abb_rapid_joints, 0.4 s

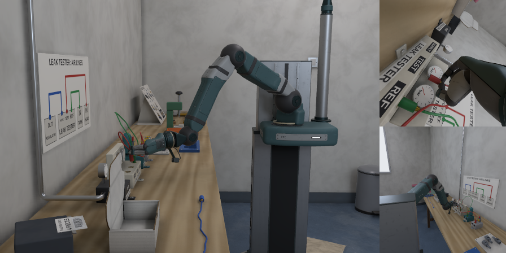R joints 57 52 101 -57 -80, 425 -617 108, -7 -98 -18, 99 -8 8, 0, tips 16 36 106, 19 51 108, 7 45 63. Torso joints 585. Base. Camera 1791 -276 414, -98 -8 -15, -9 100 0
MoveAbsJ [56.9,51.7,100.9,-57.2,-80.1], vmax, fine, tool0;
g_MoveTo 0.0;
Set_thumb [16.5,35.6,106.2];
Set_index [19.2,50.7,108.1];
Set_middle [6.6,44.7,62.5];
Set_torso [585.3];
Set_base [0.0,0.0,0.0];

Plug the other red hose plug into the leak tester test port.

MoveAbsJ [56.9,52.8,100.2,-57.8,-80.1], vmax, fine, tool0;
Set_thumb [18.7,44.8,101.6];
Set_index [21.0,42.1,102.7];
Set_middle [6.6,44.6,62.7];
Set_base [0.1,0.0,0.0];
